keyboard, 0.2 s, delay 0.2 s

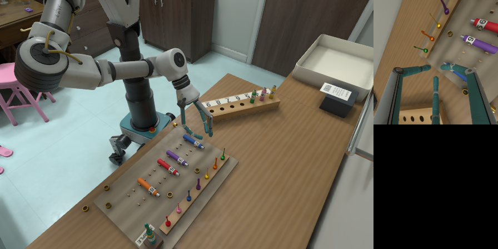R 64 651 547, 41 84 -35, -66 54 53, 31, tips 0 -22 200, 19 11 200, -19 11 199. Base. Camera 724, -1 74 67, 100 1 0

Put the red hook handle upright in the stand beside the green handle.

> a29 f5 s35 i5 j6
